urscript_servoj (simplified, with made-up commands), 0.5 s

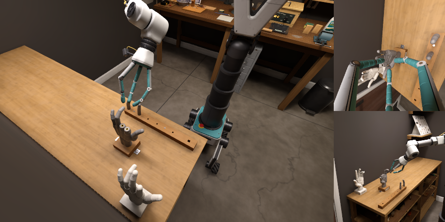R joints 49 77 -63 124 -142 60 88, 543 -327 211, 67 -5 -74, -63 48 -61, 34, tips 0 -23 199, 20 12 199, -20 11 199. Torso joints 449. Base. Camera 871 -26 653, -60 -25 -76, -43 90 3
servoj([0.8591, 1.3388, -1.1006, 2.1613, -2.4788, 1.0414, 1.5282])
rq_move(206)
set_thumb([0.000, -0.023, 0.199])
set_index([0.020, 0.012, 0.199])
set_middle([-0.020, 0.011, 0.199])
set_torso([0.449])
set_base([0.000, 0.000, 0.0000])

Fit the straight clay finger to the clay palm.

servoj([0.9743, 1.2956, -1.2071, 2.1497, -2.4065, 1.1884, 0.7735])
set_middle([-0.021, 0.012, 0.199])
set_base([0.000, 0.000, -0.0001])
